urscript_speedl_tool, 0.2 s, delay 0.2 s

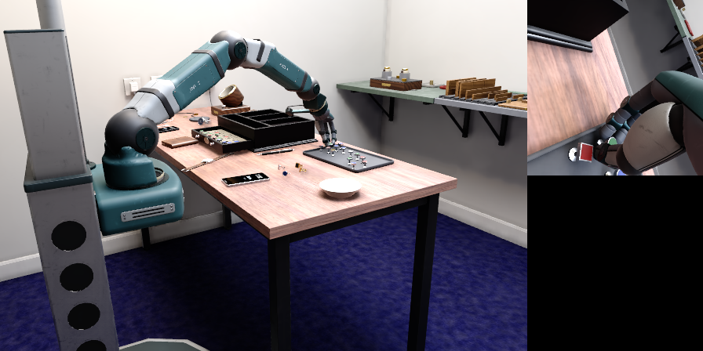R 213 392 1525, 20 98 -8, 46 -2 89, 9, tips 16 33 124, 21 55 125, 4 59 125. Base. Camera 419, -1 31 95, 100 3 0

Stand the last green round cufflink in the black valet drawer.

speedl(in_tool([0.059, -0.064, -0.140, -0.02, 0.00, -0.08]), a=5)
rq_move(255)
set_thumb([0.000, 0.000, 0.000])
set_index([0.000, 0.000, 0.000])
set_middle([0.000, 0.000, 0.000])
set_base([0.000, 0.000, 0.00])
